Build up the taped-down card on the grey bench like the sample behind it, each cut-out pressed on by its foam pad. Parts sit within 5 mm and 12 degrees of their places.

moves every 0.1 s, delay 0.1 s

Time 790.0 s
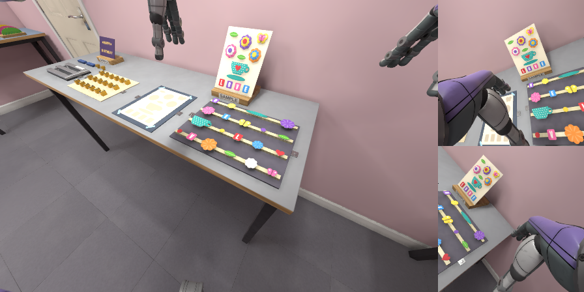C548 R585528319500600500516500599096t515488623i521606624m504606625r487607622e622521246 L476525350500600500484500401096t515512623i521394624m504394625r487393622e411512297 E509548

hold
R500498500 L500498500
R500494500e499498502 L500494500e503501503
R500488499e498494503 L500488499e505500505
R500483499e498489503 L500483499e505495504
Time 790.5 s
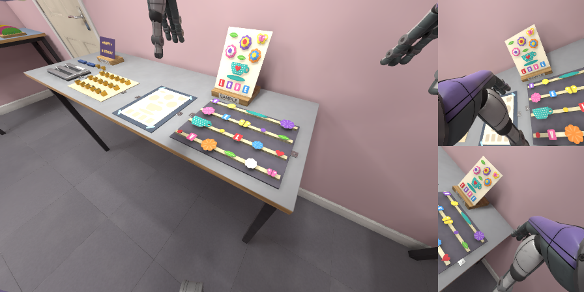C548 R585527319500600500516500599096t515488623i521606624m504606625r487607622e622521247 L476525350500600500484500401096t515512623i521394624m504394625r487393622e412513297 E509548

R500478500e497484503 L500478500501500500500e505488503
R500473500501500500500e497481504 L500473500e507485503
R500470500e497478503 L500470500e507483502
R500473500e497478502 L500473499e506482501
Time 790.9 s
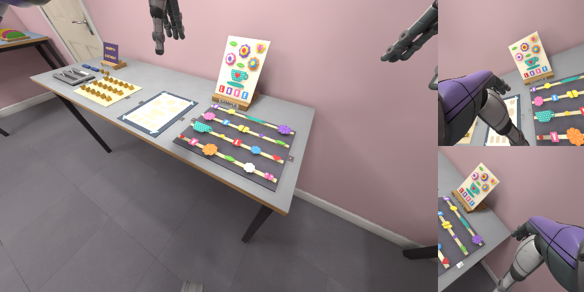C548 R586526321500600501516499599096t515488623i521606624m504606625r487607622e621523250 L476523351500600501484501401096t515512623i521394624m504394625r487393622e415517301 E509548

R500478500e498480500 L500478499e504483500
R500478499e498480499 L500478500e503482499
R500480499e498480498 L500479500e503482498
R500480500e498480498 L500480500e503483498
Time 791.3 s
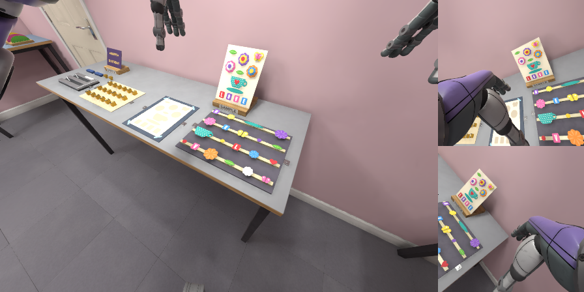C548 R586525323500600501516499599096t515488623i521606624m504606625r487607622e620523253 L476522353500600501484501401096t515512623i521394624m504394625r487393622e417519303 E509548

R499477500e498478499 L500477499501500500500e504482498
R499476499e498477498 L500476499e503480497
R500481499e498480497 L500480500e502482497
R501485500501500500500e499484496 L500485500e502485497
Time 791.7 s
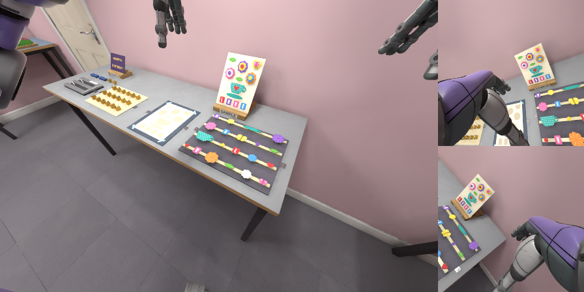C548 R586524326500600501516499599096t515488623i521606624m504606625r487607622e620524255 L477522356500600502484502401096t515512623i521394624m504394625r487393622e419521305 E509548

R500483500e498483496 L500483499e502484496
R500478499e497477495 L500478499e503480495
R500477499e497474495 L500477500e503478494
R500482500e497479495 L500482500e503483494
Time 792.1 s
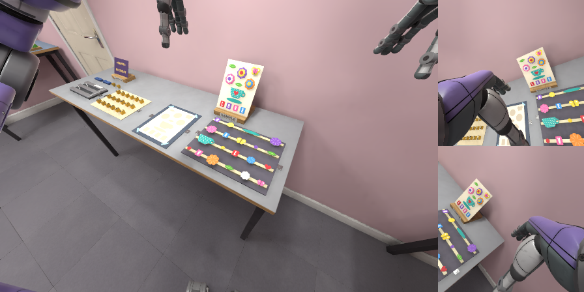C548 R587525330500600502516498599096t515488623i521606624m504606625r487607622e619525258 L477522360500600502484502401096t515512623i521394624m504394625r487393622e421523308 E509548

R500482500e496480495 L500482500e503483493
R500479500e495477494 L500479500e504481491
R500481500e494476493 L500482500e506481491
R500485501e494478492 L500486501e506484490
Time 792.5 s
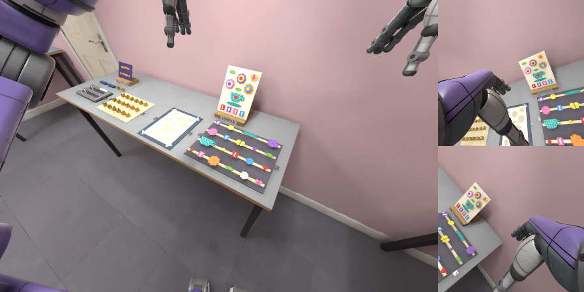C548 R588527336500600502516498599096t515488623i521606624m504606625r487607622e619525262 L478524366500600502484502401096t515512623i521394624m504394625r487393622e424524311 E509548

R500491502499500500500e493480491 L500491502499500500500e507487489
R500498503e494488494 L501498503e507494492
R501503503499500500500 L501503503499500500500e506501498
L501507502
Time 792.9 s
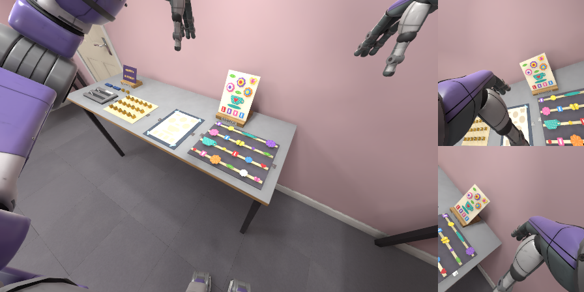C548 R590532345500600501516499599096t515488623i521606624m504606625r487607622e618525266 L480529375500600500484500401096t515512623i521394624m504394625r487393622e428526315 E509548

R500499500
L499494499
hold
hold
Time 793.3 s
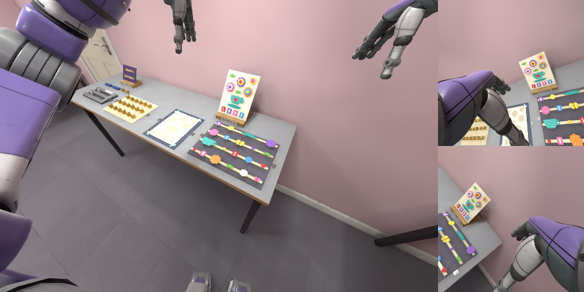C548 R589532344500600500516500599096t515488623i521606624m504606625r487607622e617525266 L480530375500600500484500401096t515512623i521394624m504394625r487393622e428527314 E509548

Ri499500500m500491500r500498500
Ri497500500m500470494r500475500
Ri495500500m501447474r501445484
Ri495500500m502449453r502440459
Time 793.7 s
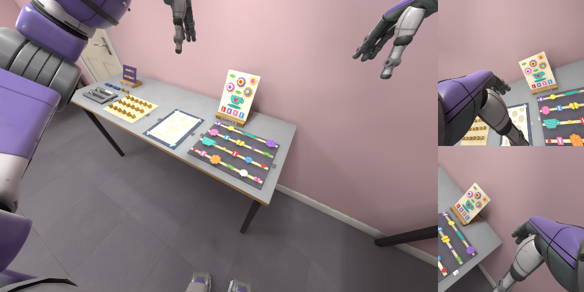C548 R589532344500600500516500599093t515488623i519606624m504586623r487591622e617525266 L480530375500600500484500401096t515512623i521394624m504394625r487393622e428527314 E509548

Rm502469457r503461446
Rr502488463
Rm501499492r501499483
Rr500500495
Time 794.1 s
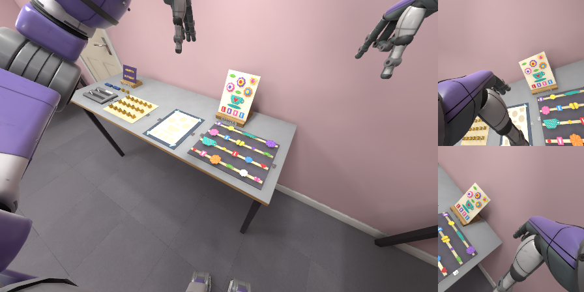C548 R589532344500600500516500599072t515488623i515605624m506543576r490541569e617525266 L480530375500600500484500401096t515512623i521394624m504394625r487393622e428527315 E509548

Rm500500499
B501501500
R500499500 B502504499
B503507498
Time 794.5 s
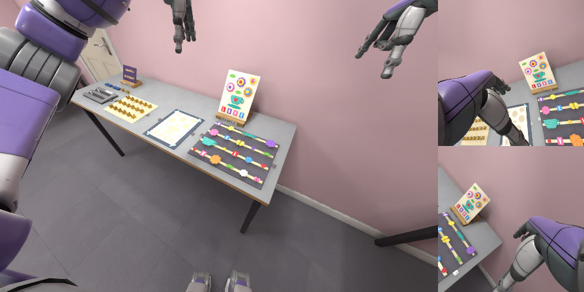C548 R589532344500600500516500599072t515488623i515605624m506544575r490540566e617525266 L480530375500600500484500401096t515512623i521394624m504394625r487393622e428527315 E509548

B504509498
B506512498
B507515497
B509518496
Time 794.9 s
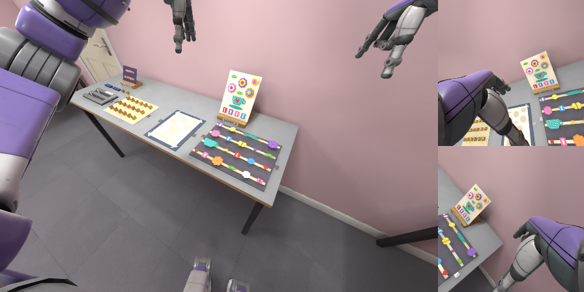C548 R589532344500600501516499599072t515488623i515605624m506544574r490540566e618525266 L480529375500600500484500401096t515512623i521394624m504394625r487393622e429527314 E509548

B510520496
B511523495
B512525495
B513527494
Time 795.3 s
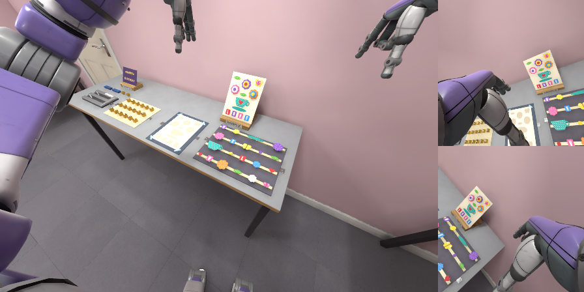C548 R589532344500600500516500599072t515488623i515605624m506544574r490540566e618525265 L480529375500600500484500401096t515512623i521394624m504394625r487393622e429527314 E509548

B514529494
B516532493
B517533493
B517534493
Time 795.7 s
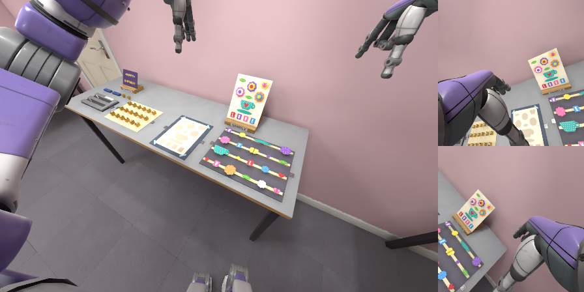C548 R589532344500600501516499599072t515488623i515605624m506544574r490540566e619525265 L480529375500600500484500401096t515512623i521394624m504394625r487393622e430527313 E509548

B517536492
B518537492
B519539492
B520540492
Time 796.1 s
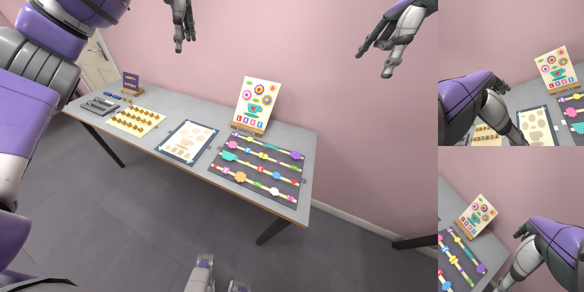C548 R589532344500600501516499599072t515488623i515605624m506544574r490540566e619525265 L480529375500600500484500401096t515512623i521394624m504394625r487393622e430527313 E509548

B519540492
B520540491
B521541491
B521541491
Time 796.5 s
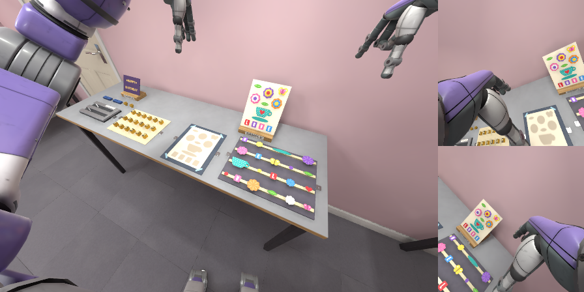C548 R589532344500600501516499599072t515488623i515605624m506544574r490540566e619525265 L480529375500600500484500401096t515512623i521394624m504394625r487393622e430527313 E509548

B520542491
B520541491
B520540492
B519540492
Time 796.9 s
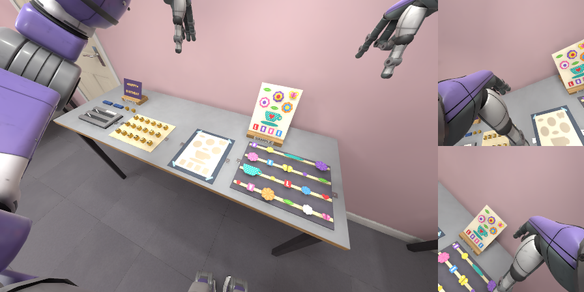C548 R590532344500600501516500599072t515488623i515605624m506544574r490540566e619525265 L480529374500600500484500401096t515512623i521394624m504394625r487393622e430527313 E509548

B519539492
B519538492
B518537492
B517535492
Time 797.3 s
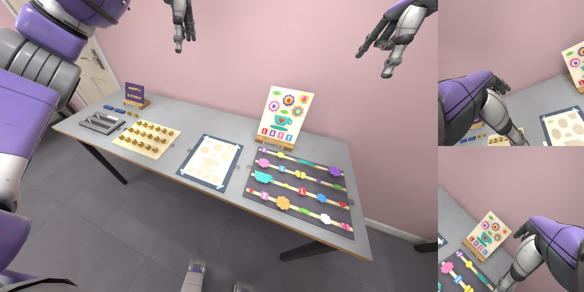C548 R590532344500600501516499599072t515488623i515605624m506544574r490540566e619525265 L480529374500600500484500401096t515512623i521394624m504394625r487393622e430527313 E509548

B516534493
B516532493
B515530494
B513527494
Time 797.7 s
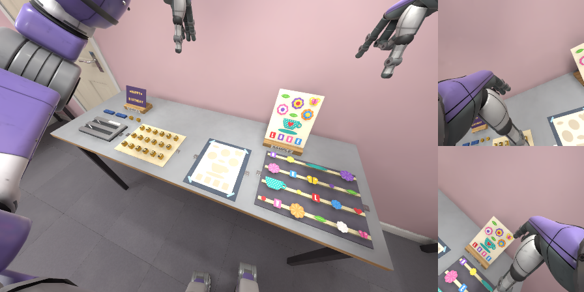C548 R590532344500600501516499599072t515488623i515605624m506544574r490540566e619525265 L480529374500600500484500401096t515512623i521394624m504394625r487393622e430527313 E509548

B512525495
B511523495
B510520496
L500500500 B509518496
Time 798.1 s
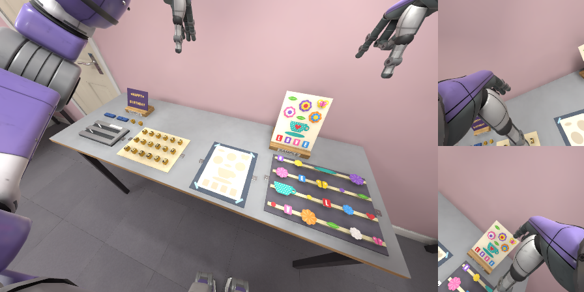C548 R589532344500600501516499599072t515488623i515605624m506544574r490540566e617525266 L480529374500600500484500401096t515512623i521394624m504394625r487393622e428527315 E509548

B508515497
B506512497
B504510498
B503507499
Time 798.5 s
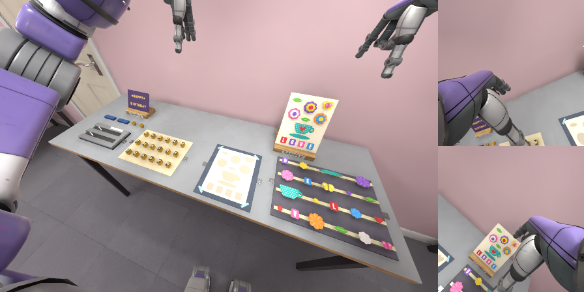C549 R590532344500600500516500599072t515488623i515605624m506544574r490540566e618525265 L480529374500600500484500401096t515512623i521394624m504394625r487393622e429527314 E509548

hold
hold
hold
hold
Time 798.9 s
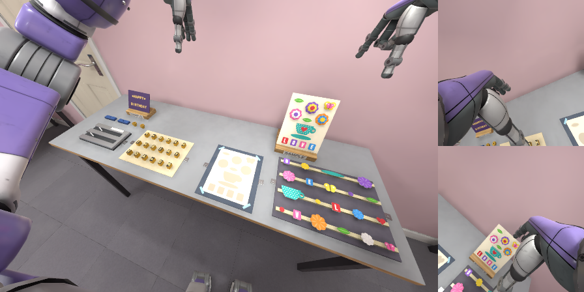C549 R590532344500600500516500599072t515488623i515605624m506544574r490540566e617525266 L480529374500600500484500401096t515512623i521394624m504394625r487393622e428527314 E509548

hold
hold
hold
hold
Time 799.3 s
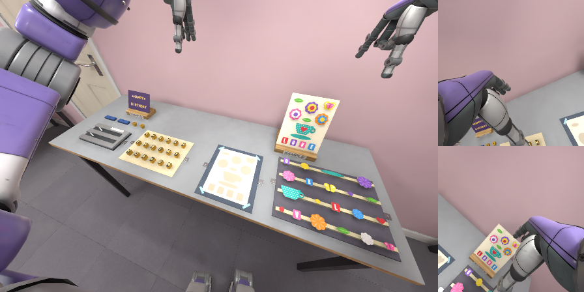C548 R590532344500600501516500599072t515488623i515605624m506544574r490540566e617525266 L480529374500600500484500401096t515512623i521394624m504394625r487393622e428527314 E509548

hold
hold
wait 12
E488502
E463506
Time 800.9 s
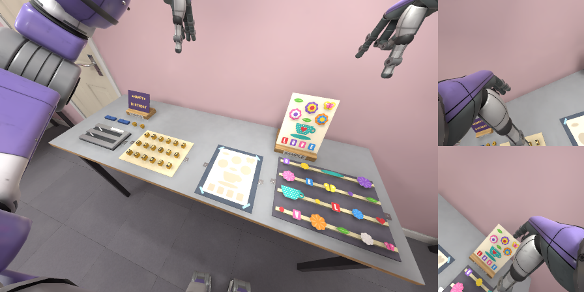C548 R589532344500600501516500599072t515488623i515605624m506544574r490540566e617525266 L480529374500600500484500401096t515512623i521394624m504394625r487393622e428527315 E509548

E435511
E421513
E430511
hold
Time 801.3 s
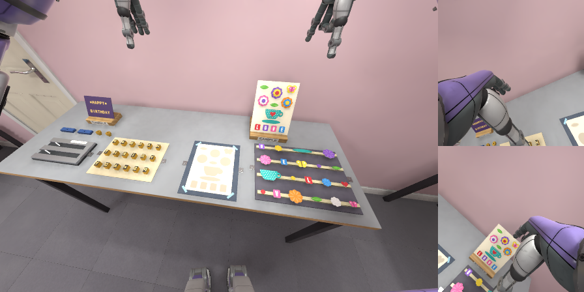C551 R559531363500600500491500600072t515488623i515605624m506544574r490540566e606525294 L445529365500600500509500400096t515512623i521394624m504394625r487393622e410526294 E495551

hold
hold
hold
hold
hold
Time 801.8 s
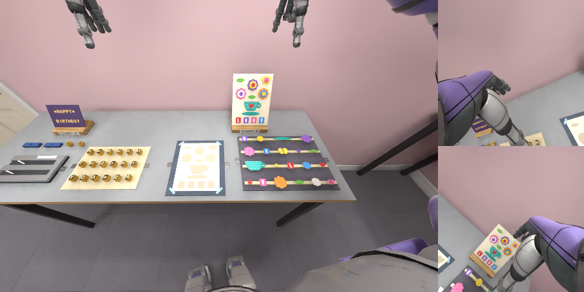C552 R545531368500600500480500598072t515488623i515605624m506544574r490540566e599524305 L432528358500600500520500402096t515512623i521394624m504394625r487393622e405526284 E489552

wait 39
R498501500500500501500
R494503500499500503500
R488507499498499507500
R481510498497499511500
R475512497496499515500
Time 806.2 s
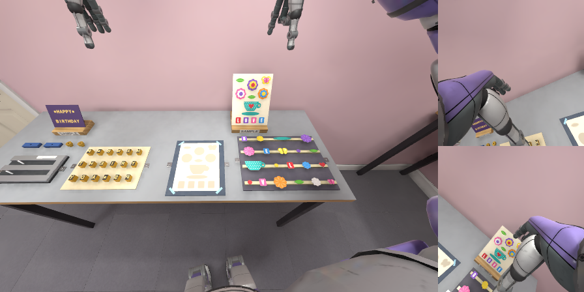C552 R541533368493600499479500598072t515488623i515605624m506544574r490540566e599526305 L432528358500600500520500402096t515512623i521394624m504394625r487393622e405526284 E489552

R468514495494499520500
R464514493491499524500
R459513490488500528500
R458509488485502531500
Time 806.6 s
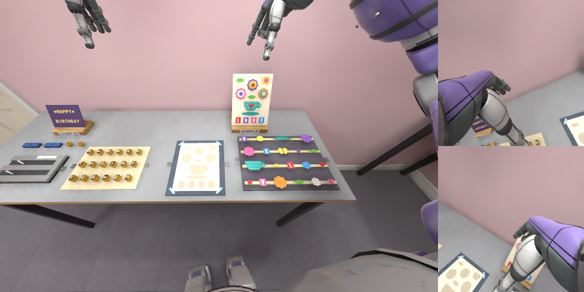C552 R526538365464592488477504597072t515488623i515605624m506544574r490540566e598532305 L432528358500600500520500402096t515512623i521394624m504394625r487393622e405526284 E489552

R458506485481504535500
R461501484478505538500
R465496485473506541500
R473489488469508542500
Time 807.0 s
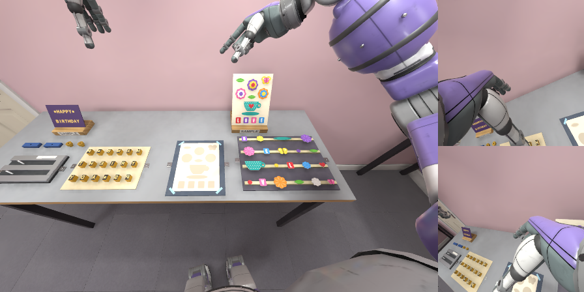C552 R507538358422555469477521595072t515488623i515605624m506544574r490540566e598543304 L432528358500600500520500402096t515512623i521394624m504394625r487393622e405526284 E489552

R481485493464509543500
R492483499459510545500
R504485507455511547500
R518489516452512547500
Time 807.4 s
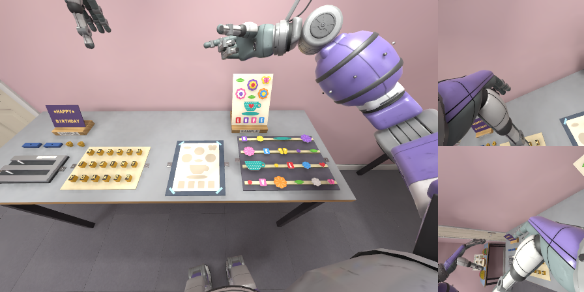C552 R500529356406481472466552579072t515488623i515605624m506544574r490540566e599556300 L432528358500600500520500402096t515512623i521394624m504394625r487393622e405526284 E489552

R531498525448512548500
R542510531447513548500
R552525534446514548500
R560540534446515549500
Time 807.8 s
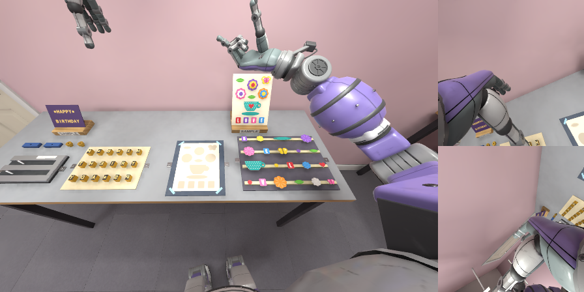C552 R516528369443423528434563541072t515488623i515605624m506544574r490540566e601569289 L432528358500600500520500402096t515512623i521394624m504394625r487393622e405526284 E489552

R564555528448517548500
R567571520448519548500
R567583509450521547500
R564587496453522546500e507512463
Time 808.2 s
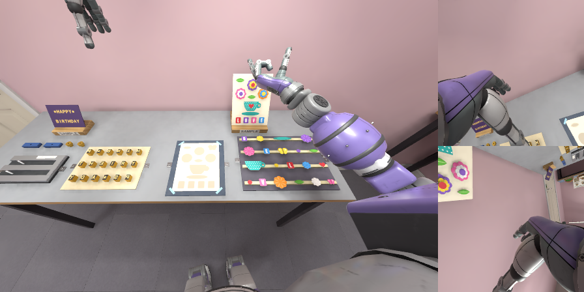C552 R545554382507451587407530523072t515488623i515605624m506544574r490540566e605579275 L432528358500600500520500402096t515512623i521394624m504394625r487393622e405526284 E489552

R562586484454525550500e508507465
R554572476459527552500e507503471
R543560471463528552500e505502476
R532549467467527549500e504500480
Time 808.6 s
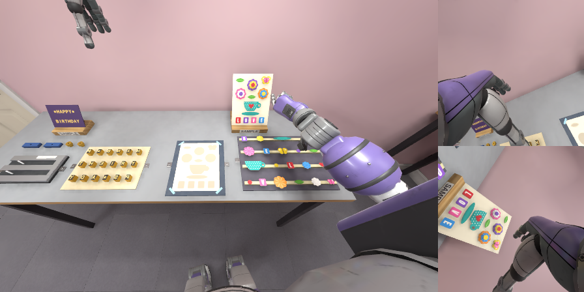C552 R569587376544522587412490546072t515488623i515605624m506544574r490540566e608582260 L432528358500600500520500402096t515512623i521394624m504394625r487393622e404526284 E489552

R522542463470526543500e504499482
R515537461473526539500e504499484
R510531461475525534500e504498486
R506525463478523528500e504498487
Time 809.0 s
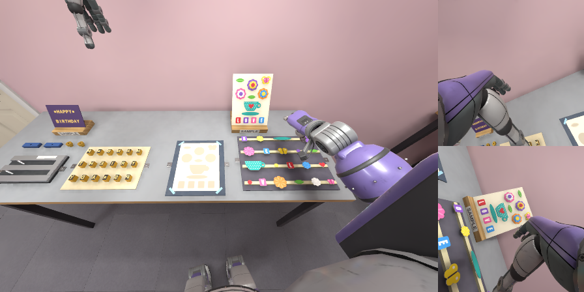C552 R580610357532585542457474586072t515488623i515605624m506544574r490540566e610582252 L432529358500600500520500402096t515512623i521394624m504394625r487393622e405526283 E489552

R502517467481520523500e503497490
R500515470483517519500e503497491
R500509476486514515500e502497493
R500507480489511511500e502498494
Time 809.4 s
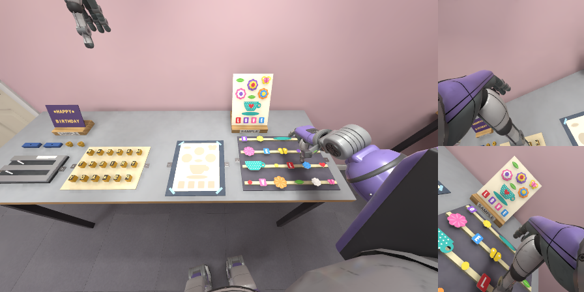C552 R580618342509599511489490599072t515488623i515605624m506544574r490540566e611581246 L432528358500600500520500402096t515512623i521394624m504394625r487393622e405526284 E489552

R499505486492507507500e502498496
R499503492495504504500
R500500497
hold
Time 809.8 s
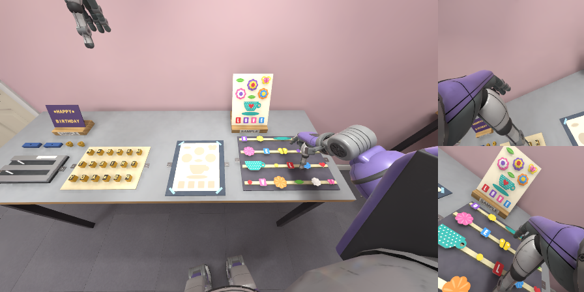C552 R579619337500600500499500600072t515488623i515605624m506544574r490540566e612580245 L432528358500600500520500402096t515512623i521394624m504394625r487393622e405526284 E489552

hold
hold
R501503501t500503501i500491502
R502508502t500509502i500486502
R504516504t500511501i500484497
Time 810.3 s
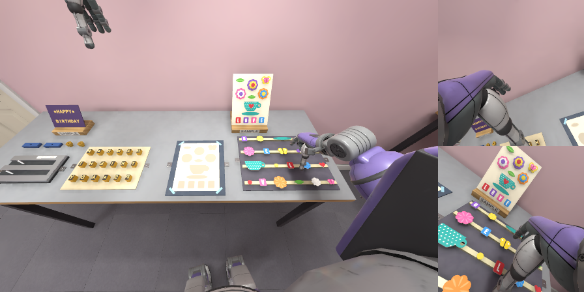C552 R579621337500600500499500600068t515489623i515600625m506544574r490540566e612580244 L432528358500600500520500402096t515512623i521394624m504394625r487393622e405526284 E489552

R507522506t500512501i500488493
R509530507t500509498i500489486
R510535508t500509493i501491486
R510534508t500511485i500497492
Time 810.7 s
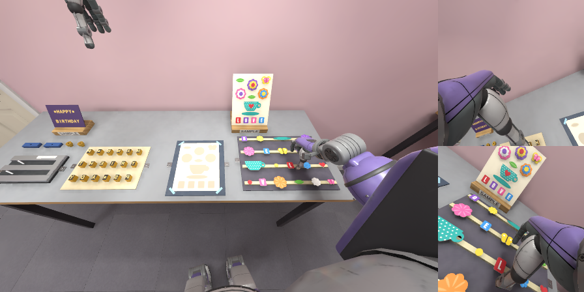C552 R582631339500600500499500600044t515504624i515581615m506544574r490540566e610582244 L432528358500600500520500402096t515512623i521394624m504394625r487393622e405526284 E489552

R508526506t500511484i500498495
R506519504t500506494i500499499
R504512503t499502502i501494497m500500498r500500499
Rt500501497i500499499m499500500r499500500
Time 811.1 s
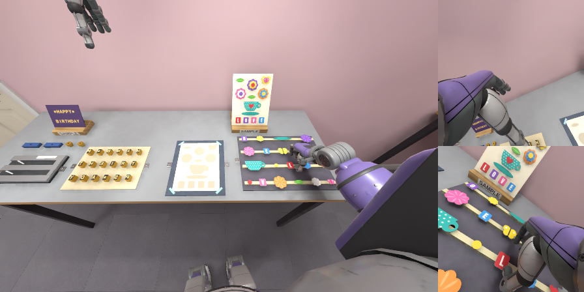C552 R585641342500600500499500600031t516515610i516578608m506544574r490540566e607585246 L432528358500600500520500402096t515512623i521394624m504394625r487393622e405526284 E489552

Rt500503497i500497499m500500499r500500499
R500500500t500499497i499502501m500500501r500500501
Rt500500498i500502501
R500502500
R500508500i500501500
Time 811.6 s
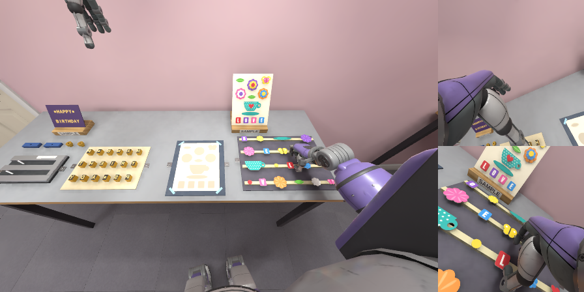C552 R586642342500600500499500600029t515516608i516577608m506544574r490540566e607586246 L432528358500600500520500402096t515512623i521394624m504394625r487393622e405526284 E489552

R501516501
R501521501
R500520500
R500516500
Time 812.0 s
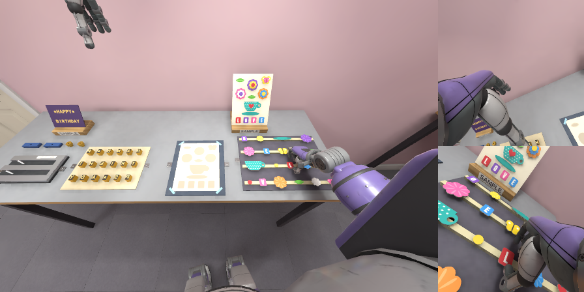C552 R586647342500600500499500600029t516517607i516578608m506544574r490540567e605587246 L432528358500600500520500402096t515512623i521394624m504394625r487393622e405526284 E489552

R500511500
R500508500
R500507499
hold
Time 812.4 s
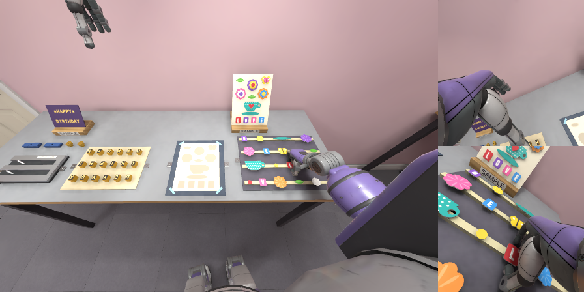C552 R586652342500600500499500600029t516517607i516577607m506544574r490540567e603589247 L432528358500600500520500402096t515512623i521394624m504394625r487393622e405526284 E489552

hold
hold
hold
R499498498
